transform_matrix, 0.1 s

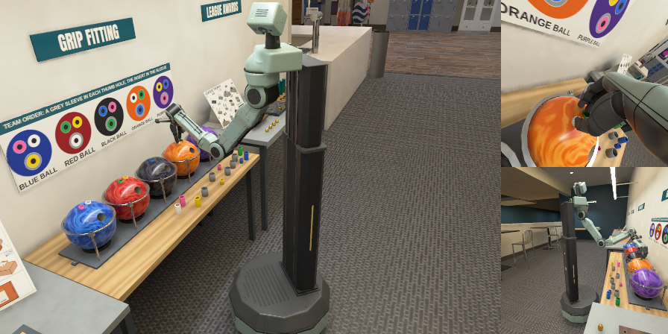R 416 -591 245, 0 -10 -100, -21 -97 10, 25, tips 19 34 149, 31 78 150, 8 78 149, -13 48 78. Base. Camera 552 1426 1100, -24 -85 -48, -96 29 -4
matrix: 0.977 -0.214 -0.004 0.416 -0.213 -0.972 -0.097 -0.591 0.017 0.096 -0.995 0.245; gripper: 0.025; thumb: 0.019 0.034 0.149; index: 0.031 0.078 0.150; middle: 0.008 0.078 0.149; ring: -0.013 0.048 0.078
base: 0.000 0.000 0.000

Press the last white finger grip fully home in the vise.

matrix: 0.977 -0.214 -0.003 0.416 -0.213 -0.972 -0.101 -0.591 0.019 0.099 -0.995 0.240; thumb: 0.020 0.034 0.148; middle: 0.009 0.078 0.150; ring: -0.013 0.048 0.080
